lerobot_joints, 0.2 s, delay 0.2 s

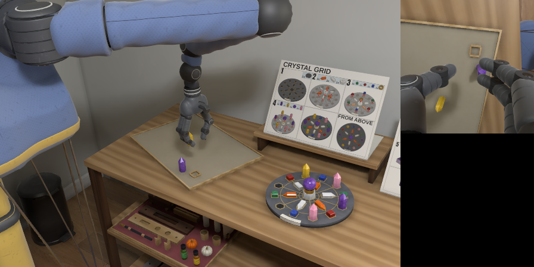R joints 91 41 -117 120 -68 -12 -2, 599 -206 164, 0 -1 -100, -98 21 0, 36, tips 0 -30 177, 15 29 178, -15 29 178. Torso joints 901. Base. Camera -411 -1238 981, 62 62 -48, 68 -73 -7
{"j1.pos": 90.8, "j2.pos": 41.3, "j3.pos": -116.6, "j4.pos": 119.5, "j5.pos": -67.6, "j6.pos": -12.4, "j7.pos": -2.2, "grip.pos": 24, "thumb_x.pos": 0.0, "thumb_y.pos": -29.9, "thumb_z.pos": 176.9, "index_x.pos": 15.2, "index_y.pos": 28.9, "index_z.pos": 178.4, "middle_x.pos": -15.2, "middle_y.pos": 28.6, "middle_z.pos": 178.0, "t1.pos": 900.9, "forward.pos": 0.0, "left.pos": 0.0, "turn_left.pos": 0.0}

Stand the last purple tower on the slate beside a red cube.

{"j1.pos": 86.2, "j2.pos": 35.7, "j3.pos": -117.7, "j4.pos": 119.4, "j5.pos": -65.3, "j6.pos": -16.9, "j7.pos": -0.2, "grip.pos": 24, "thumb_x.pos": 0.0, "thumb_y.pos": -30.0, "thumb_z.pos": 176.9, "index_x.pos": 15.2, "index_y.pos": 29.0, "index_z.pos": 178.4, "middle_x.pos": -15.2, "middle_y.pos": 28.5, "middle_z.pos": 178.8, "t1.pos": 902.9, "forward.pos": 0.0, "left.pos": 0.0, "turn_left.pos": 0.0}
